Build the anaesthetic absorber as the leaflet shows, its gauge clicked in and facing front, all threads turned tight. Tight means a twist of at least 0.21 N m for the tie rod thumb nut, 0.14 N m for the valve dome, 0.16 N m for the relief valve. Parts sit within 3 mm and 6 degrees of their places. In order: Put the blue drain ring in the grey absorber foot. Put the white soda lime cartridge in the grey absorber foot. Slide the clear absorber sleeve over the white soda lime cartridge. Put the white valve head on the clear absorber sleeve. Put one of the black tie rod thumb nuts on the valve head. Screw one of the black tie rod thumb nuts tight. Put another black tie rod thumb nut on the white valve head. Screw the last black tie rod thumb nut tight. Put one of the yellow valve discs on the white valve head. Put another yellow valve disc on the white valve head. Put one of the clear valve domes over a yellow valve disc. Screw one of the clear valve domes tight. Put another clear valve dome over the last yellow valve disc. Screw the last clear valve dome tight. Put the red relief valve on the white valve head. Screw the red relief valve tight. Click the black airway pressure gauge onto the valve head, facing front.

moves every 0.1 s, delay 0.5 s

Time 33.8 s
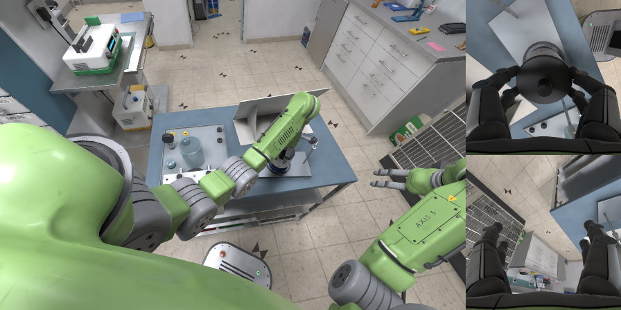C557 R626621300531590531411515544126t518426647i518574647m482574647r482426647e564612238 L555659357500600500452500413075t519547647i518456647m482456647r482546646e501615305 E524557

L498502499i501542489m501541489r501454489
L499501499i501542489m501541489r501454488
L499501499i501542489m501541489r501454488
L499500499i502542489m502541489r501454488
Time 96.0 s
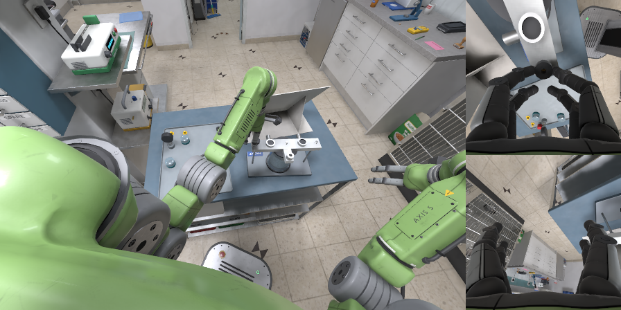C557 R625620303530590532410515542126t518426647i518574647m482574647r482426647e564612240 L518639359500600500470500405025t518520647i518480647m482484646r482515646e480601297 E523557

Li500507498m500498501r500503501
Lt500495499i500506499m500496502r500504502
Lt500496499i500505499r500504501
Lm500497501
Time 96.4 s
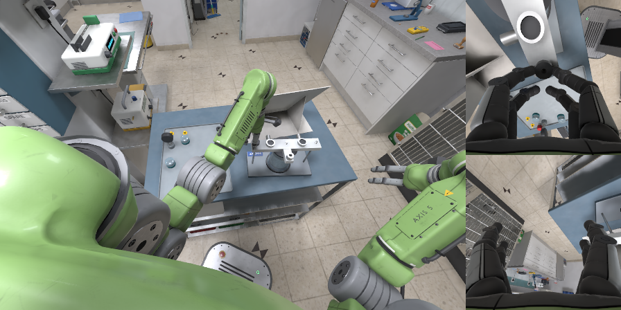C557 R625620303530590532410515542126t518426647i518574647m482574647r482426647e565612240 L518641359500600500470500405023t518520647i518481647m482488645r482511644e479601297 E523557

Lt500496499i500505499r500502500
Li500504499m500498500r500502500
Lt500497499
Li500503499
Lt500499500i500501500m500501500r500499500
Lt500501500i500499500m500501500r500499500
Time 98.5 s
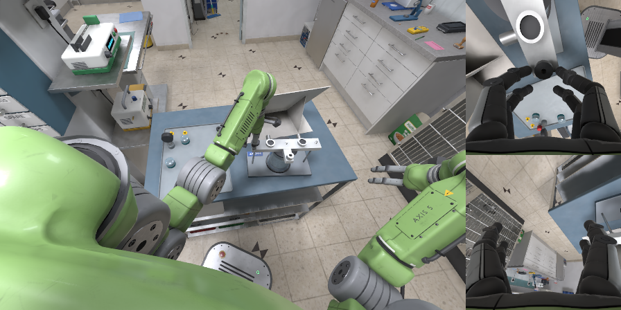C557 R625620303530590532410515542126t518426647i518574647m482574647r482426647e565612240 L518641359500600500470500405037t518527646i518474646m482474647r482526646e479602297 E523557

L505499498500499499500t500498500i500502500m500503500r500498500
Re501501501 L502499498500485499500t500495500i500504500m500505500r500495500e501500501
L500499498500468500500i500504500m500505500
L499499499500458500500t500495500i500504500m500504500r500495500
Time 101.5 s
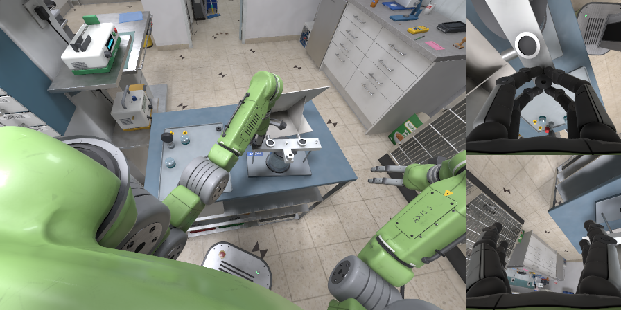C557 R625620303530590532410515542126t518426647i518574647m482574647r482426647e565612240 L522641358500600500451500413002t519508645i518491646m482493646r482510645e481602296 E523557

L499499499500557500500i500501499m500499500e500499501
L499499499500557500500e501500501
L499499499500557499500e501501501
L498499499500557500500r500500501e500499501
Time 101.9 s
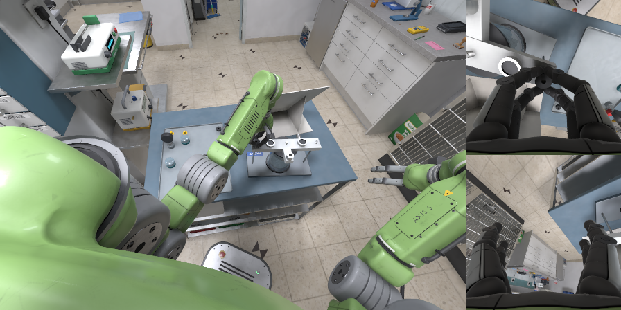C557 R625620303530590532410515542126t518426647i518574647m482574647r482426647e565612240 L523641358500600500403500476000t519507646i518491646m482493646r482509645e481598296 E523557

L498499499500557500500t500501500i500501500e501499501
L499499499500557500500r500501500e501500501
L499499499500557500500m500499500e501501501
L498499499500557500500e500500501
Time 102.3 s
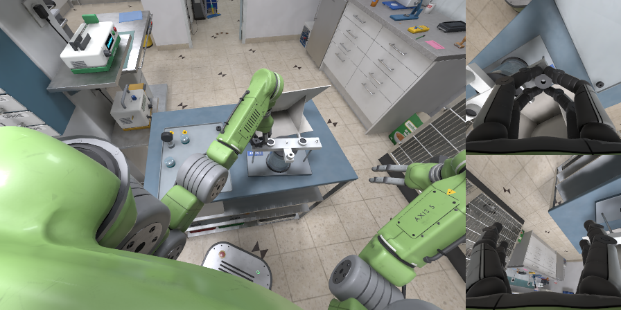C557 R625619303530590532410515542126t518426647i518574647m482574647r482426647e565612240 L523640358500600500416500555002t519508646i518491646m482492646r482509645e481596296 E523557

L498499499500557499500e500499501
L498499500500557499500t500498499i500504498m500502499r500497499e500500501
L499499500501557500500i500505498m500503499r500495499e500501501
L499499499501557500500t500497499e501500500
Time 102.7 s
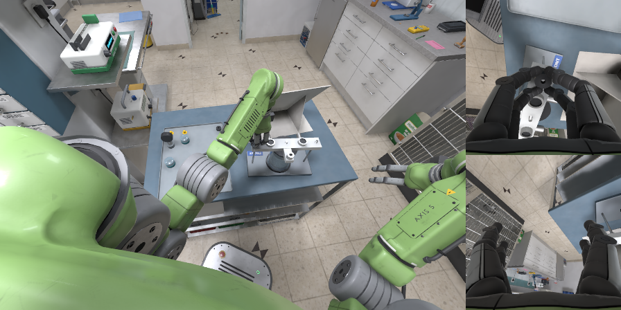C557 R625619303530590532410515542126t518426647i518574647m482574647r482426647e565612240 L522640358500600499484500599003t519509646i518490646m482492646r482509646e480596296 E523557

L498499499500557500500m500504499e500499501
L498499500500557499500m500503499e500500501
L499499500500557499500t499499500i500503499m500501499r500498499e500500501
L499499500500557500500t499500500i500502499r500499499e501500501
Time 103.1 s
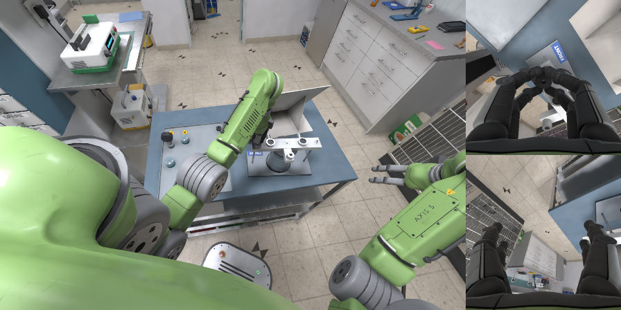C557 R625619303530590532410515542126t518426647i518574647m482574647r482426647e565612240 L522640358500600499561500579002t519509645i518491646m482492646r482510646e480596296 E523557

L499499500500557500500i500501500m500499500e501500501
L499499499500553500500
L499499499500535500500t500502500i500499500m500497500r500501500
L499499499500514500500t500506501i500494501m500493501r500505501
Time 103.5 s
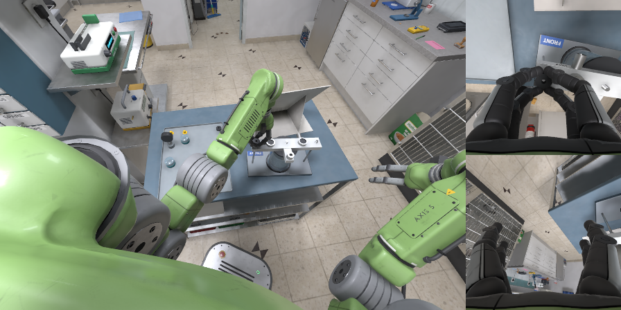C557 R625619303530590532410515542126t518426647i518574647m482574647r482426647e565612240 L522640358500600500600500509000t519508645i518492646m482493646r482509646e480596296 E523557

L499500499500504499500t500508501i500492500m500491501r500508501
L499500499500498499500t500508501i500492501m500492502r500508501
L499500499500479500500i500495500m500494501r500505500
L499500499500459500500t500502500i500498500m500498500r500502500
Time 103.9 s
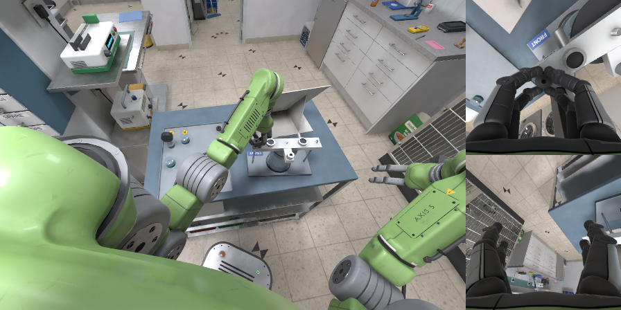C557 R625619303530590532410515542126t518426647i518574647m482574647r482426647e565612240 L522640358500600500578500437002t519509646i518491646m482492646r482509646e481596296 E523557

L499500499500449500500
L499500499500447500500t500499500
L499499499500446500500
L499499499500446500500e501503503
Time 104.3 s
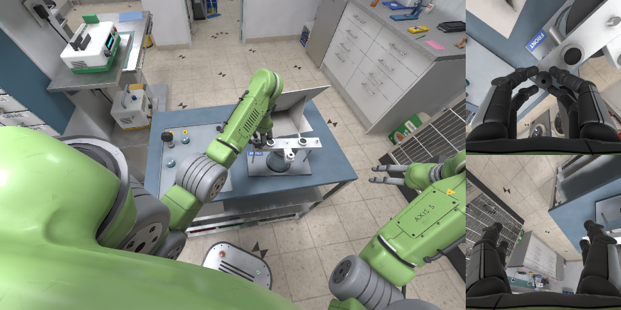C557 R625619303530590532410515542126t518426647i518574647m482574647r482426647e565612240 L523640358500600500576499435018t519517647i518484647m482484647r482517647e480595296 E523557

L499499500500447500500e501499502
L499499499500447500500e501499502
L499500499500446501500e501500502
L499499499500446500500e501499502
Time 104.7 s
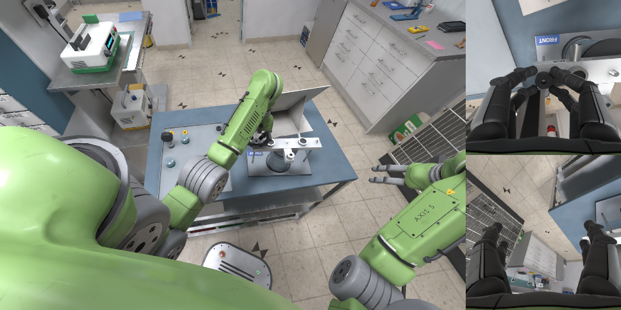C557 R625619303530590532410515542126t518426647i518574647m482574647r482426647e565612240 L522640358501600500600499503019t519518647i518483647m482483647r482518647e481599296 E523557

L500499499500447500500e501499501
L499500499500447500500e501500502
L499500499500447500500e501500502
L499499499500446500500e500500502
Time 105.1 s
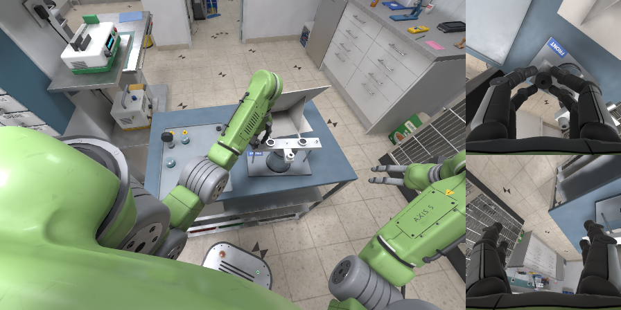C557 R625620303530590532410515542126t518426647i518574647m482574647r482426647e565612240 L522641358500600500570500572019t519517647i518483647m482483647r482518647e481601296 E523557

L499499499500446500500e501499501
L499499499500447500500e500500502
L499500499500446500500e500500502
L499499499500446500500e500500502
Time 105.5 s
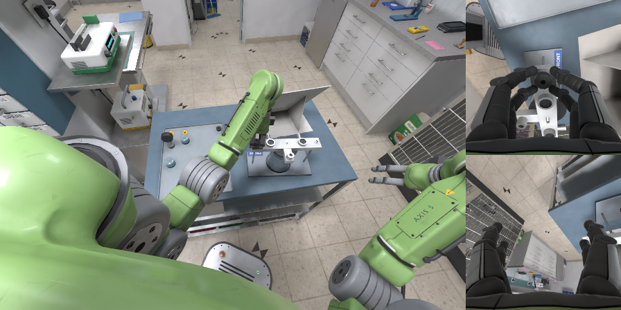C557 R625620303530590532410515542126t518426647i518574647m482574647r482426647e565612240 L522641358500600500500500600019t519517647i518483647m482483647r482518647e481601296 E523557

L499499499500447500500e500499501
L499499499500446500500e500500501
L499500499500446500500e500500501
L499500499500446500500e500500502
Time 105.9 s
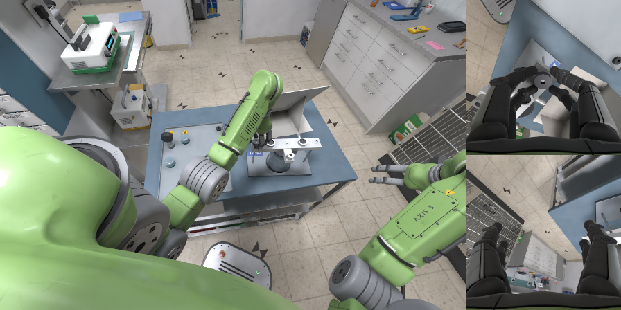C557 R625620303530590532410515542126t518426647i518574647m482574647r482426647e565612240 L522641358500600500430500571019t519517647i518483647m482483647r482518647e481601296 E523557

L499499500500447500500e500499502
L499499500500447500500e500500502
L499499499500446500500e500500500
L499500499500446500500e500500501
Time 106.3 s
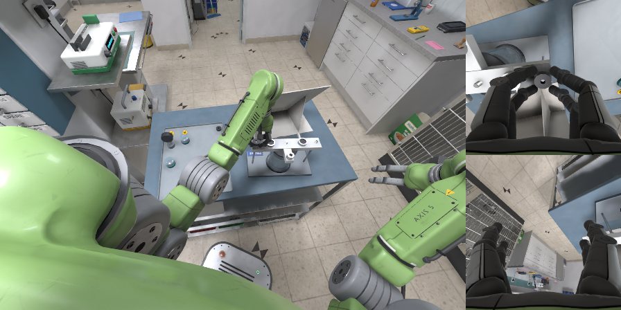C557 R625620303530590532410515542126t518426647i518574647m482574647r482426647e565612240 L522641358500600500400500501019t519517647i518483647m482483647r482518647e481600296 E523557

L499500499500447500500
L499500499500447500500
L499499499501446500500e502508502
L499499499500449500500t500497500i500503500m500503500r500497500
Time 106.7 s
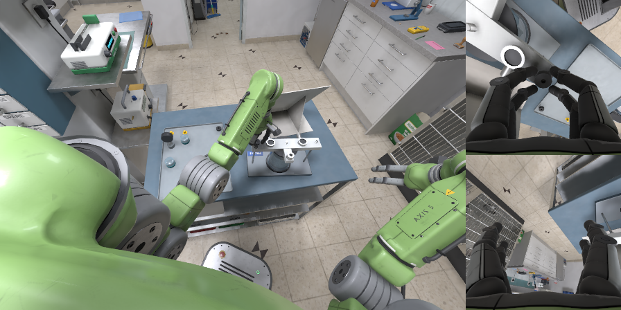C557 R625620303530590532410515542126t518426647i518574647m482574647r482426647e565612240 L522641358500600500428500431019t519517647i518483647m482483647r482518647e481600297 E523557

L499499499500465500500t500495500i500505500m500505500r500495500
L499499499500483500500t500495500r500495500
L499499499500494500500t500498500i500502500m500502500r500497500
Lt500496498i500506498m500506498r500494498
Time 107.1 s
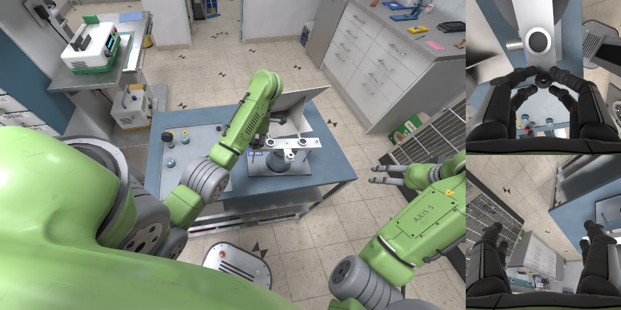C557 R625620303530590532410515542126t518426647i518574647m482574647r482426647e565612240 L522641358500600500497500400019t519517647i518483647m482483647r482518647e481602297 E523557

hold
Lr500495498
hold
Lr500497499
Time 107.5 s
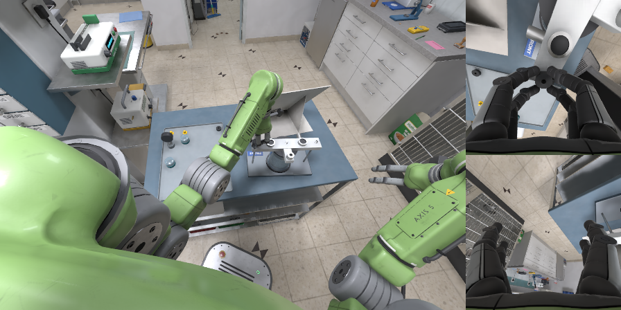C557 R625619303530590532410515542126t518426647i518574647m482574647r482426647e565612240 L522641358500600500539499408010t519512647i518487647m482487647r482513647e482604298 E523557

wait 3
L498499500500522500500
L498499500500544500500
L499500499500553499500
L499500498500554499500
L498499498500554500500t499499500m500501500r500497499
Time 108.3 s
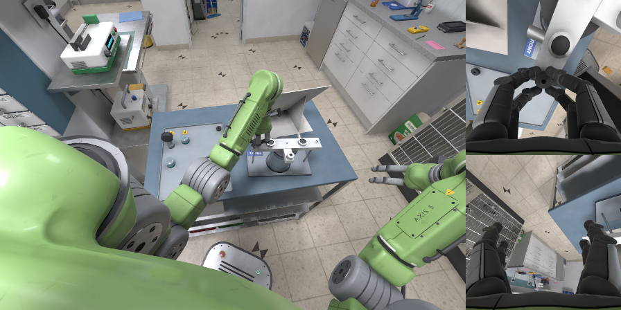C557 R625619303530590532410515542126t518426647i518574647m482574647r482426647e565612240 L522641358500600499540499408006t519511646i518489646m482491645r482511646e482604298 E523557

L498499499500554500500i500503499
L498499499500554500500
L498499500500554499500t500499500m500502499
L498499500500554499500e499496500
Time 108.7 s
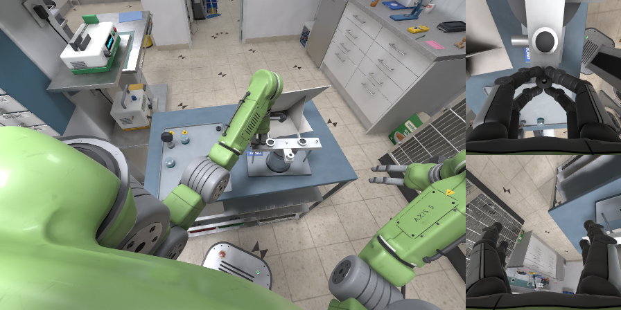C557 R625620303530590532410515542126t518426647i518574647m482574647r482426647e565612240 L522641358500600499491499400003t519509645i518490645m482492645r482510646e481602297 E523557

L498499499500554500500
L498499499501553500500e500497500
L498499500500554500500e500500501
L498499499500554500500t499499500i500504499r500497499e501502502
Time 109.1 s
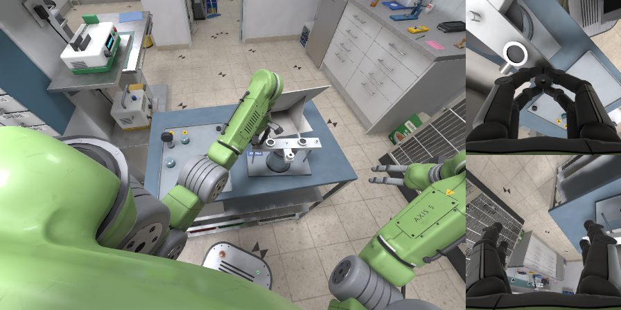C557 R625620303530590532410515542126t518426647i518574647m482574647r482426647e565612240 L522641358500600499423500436002t519508645i518490645m482491645r482508645e481598296 E523557

Re499498500 L498499499500554500500m500503499
L498499499500554499500e500499501
L498499499500554499500e501502501
L498499499501553500500i500504499e501503501
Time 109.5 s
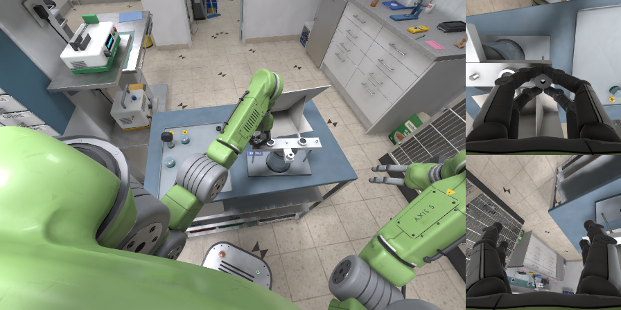C557 R625619303530590532410515542126t518426647i518574647m482574647r482426647e565612240 L522640358500600500400500508002t519507645i518490646m482492645r482508645e480596296 E523557

L498499499501554500500e501500501
L498499499500554500500e501501501
L498499499500554500500i500503499m500502500e501501502
L498499500500553500500t500500501i500502499r500499500e501500501
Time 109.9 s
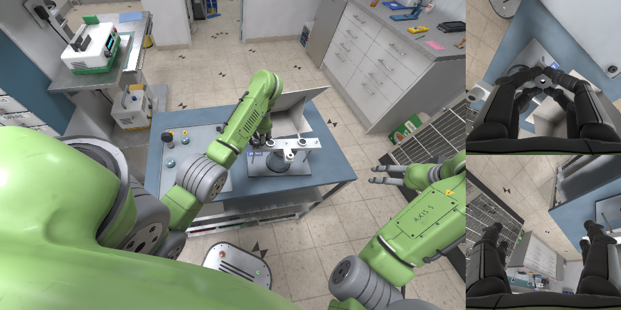C557 R625620303530590532410515542126t518426647i518574647m482574647r482426647e564612240 L522641358500600499435501576001t519507645i518491646m482491645r482508645e480596295 E523557

L498499500500554500500i500501499m500501500e500499501
L498499500500554499500t500501500i500501500r500499500e500499501
L498500500500554499500e500500500
L498500500501554500500i500501500r500499500e500500500
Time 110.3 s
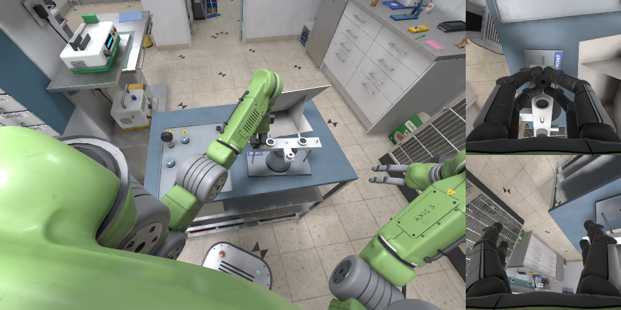C557 R625619303530590532410515542126t518426647i518574647m482574647r482426647e565611240 L522640358500600500507500600000t518507645i518492646m482492645r482508645e480596296 E523557

L498499500501554500500m500499500e500501501
L498499500500554500500e501501501
L498499500500554500500r500499500
Re500499501 L498499500500554500500e500499500
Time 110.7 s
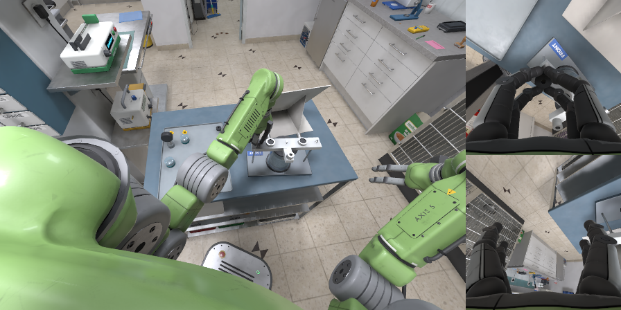C557 R625619303530590532410515542126t518426647i518574647m482574647r482426647e565611240 L522640358500600499575500566001t519508646i518491646m482492646r482509646e480596296 E523557

L498500499500550500500i500499500
L498500499500532500500t500502501i500498501m500497501r500501500
L499500499500513499500t500506501i500494501m500494501r500505500
L499500499500504499500t499508501i500492501m500491501r500507500
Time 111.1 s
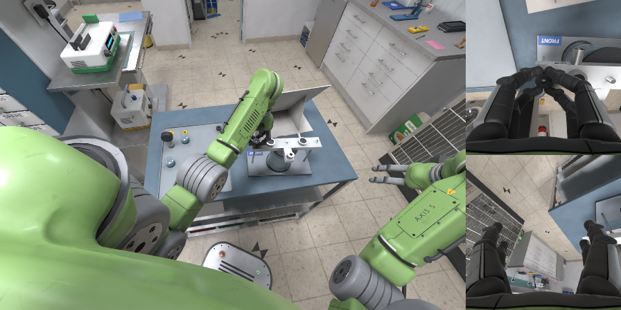C557 R625619303530590532410515542126t518426647i518574647m482574647r482426647e565611240 L522640358500600500600500494002t519509646i518492646m482492645r482509646e480596296 E523557

L499501499500498500500t499507500i500493500m500492501r500507500
L499500498500479500500t500505500
L499499499500459500500t500502500m500498500r500502500
L499499499500449500500
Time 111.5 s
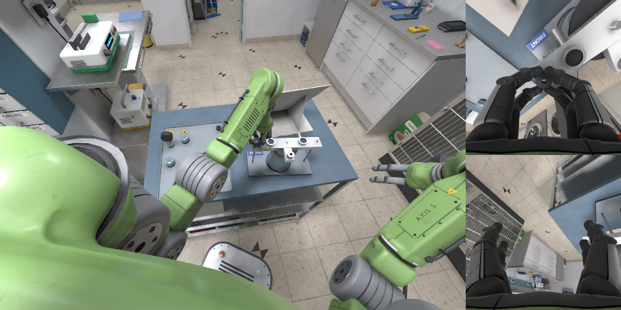C557 R625618303530590532410515542126t518426647i518574647m482574647r482426647e565611240 L522640358500600500576500435002t519509646i518491646m482491646r482510647e480595295 E523557

L499500499500447500500t500499500
L499500499500447500500
L499499499500447500500e502502502
L499499499500446500500e501497500
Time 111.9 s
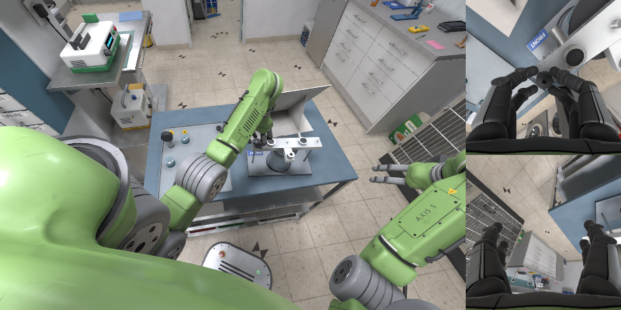C557 R625618303530590532410515542126t518426647i518574647m482574647r482426647e565611240 L522640358500600500581500441018t518518646i518484647m482483647r482517647e480595295 E523557

L499500499500446500500
L499500499500447500500e501502503
L500499500500447500500e501499502
L500499499500446500500e501498502
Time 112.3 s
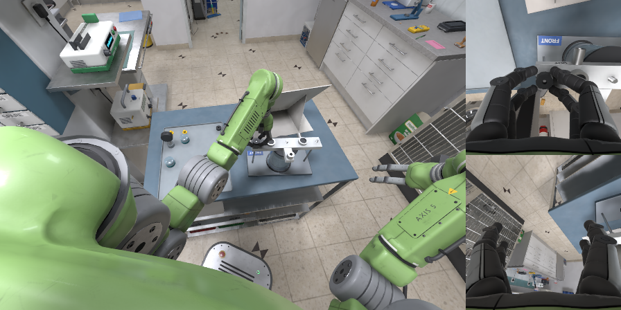C557 R625619303530590532410515542126t518426647i518574647m482574647r482426647e565611240 L522640358500600500599500512019t518518647i518483647m482482647r482518647e481600296 E523557

L499500499500446500500e501500502
L499499499500447500500e501500502
L499499499500447500500e501499502
L499499499500446500500e500499502
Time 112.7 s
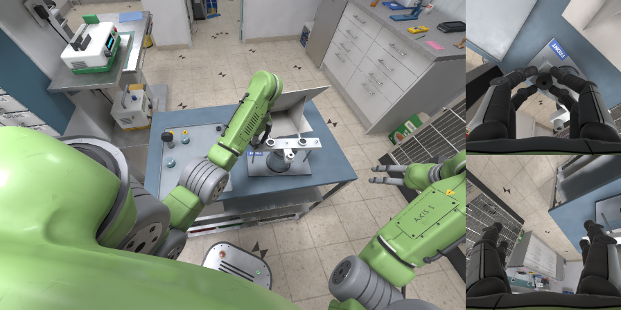C557 R625620303530590532410515542126t518426647i518574647m482574647r482426647e565612240 L522641358500600500562500578019t518517647i518483647m482482647r482518647e481601296 E523557

L499499499500446500500e500500502
L499499499500447500500e501501502
L499500499500447500500e500500502
L499500499500446500500e500499502
